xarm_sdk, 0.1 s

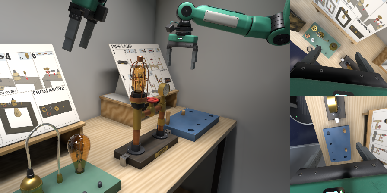R 537 -145 310, 0 0 -100, 91 41 0, 100. L 417 317 392, 20 27 -94, 81 -59 0, 100. Base. Camera -175 481 427, 81 -52 -27, -53 -85 5
right.set_servo_cartesian([537.2, -144.6, 310.2, 180.0, -0.2, 114.2])
right.set_gripper_position(772)
left.set_servo_cartesian([416.8, 317.5, 391.8, 179.7, -19.5, 54.0])
left.set_gripper_position(772)
base.move(0.0, 0.0, 0.0)

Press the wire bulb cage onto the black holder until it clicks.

finish()
